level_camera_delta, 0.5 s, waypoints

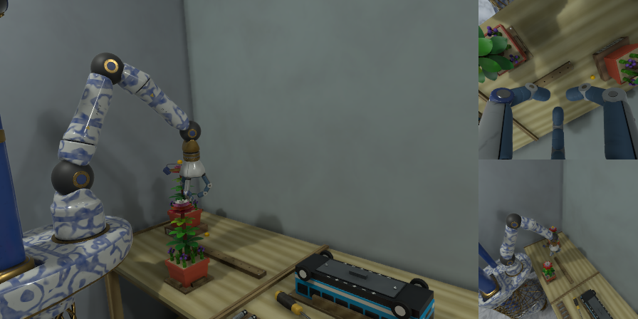R -191 359 1220, -6 99 12, 26 -11 96, 28, tips 0 -22 132, 19 11 133, -19 11 133. Base. Camera 599, -1 18 98, 100 6 0

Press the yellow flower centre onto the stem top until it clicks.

R511601620505431495499t500500500i500500500m500500500 B500500500
